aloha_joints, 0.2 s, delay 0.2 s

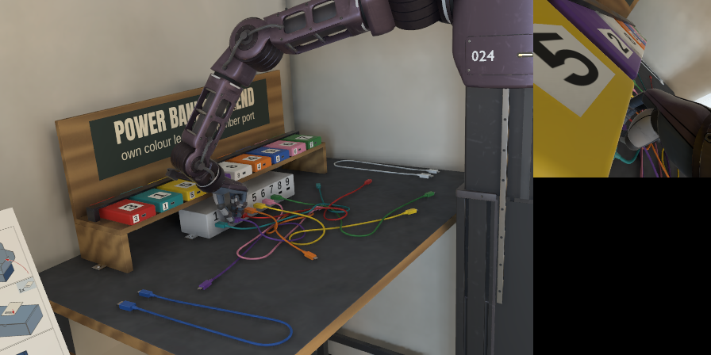R joints 57 76 -122 60 -73 71 -17, 145 -571 874, -9 0 -100, -99 7 9, 8, tips 7 32 103, 22 51 106, 9 54 107, -8 36 47, -18 35 43. Torso joints 809. Base. Camera 1058 238 1322, -76 -58 -29, -59 81 -9
[0.991, 1.326, -2.136, 1.045, -1.277, 1.247, -0.296, 0.10, 0.007, 0.032, 0.103, 0.022, 0.051, 0.106, 0.009, 0.054, 0.107, -0.008, 0.036, 0.047, -0.018, 0.035, 0.043, 0.809, 0.000, 0.000, 0.000]

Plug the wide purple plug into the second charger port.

[1.000, 1.337, -2.136, 1.073, -1.295, 1.240, -0.280, 0.00, 0.015, 0.051, 0.095, 0.018, 0.040, 0.102, 0.005, 0.039, 0.100, -0.008, 0.035, 0.047, -0.018, 0.035, 0.043, 0.809, 0.000, 0.000, 0.000]
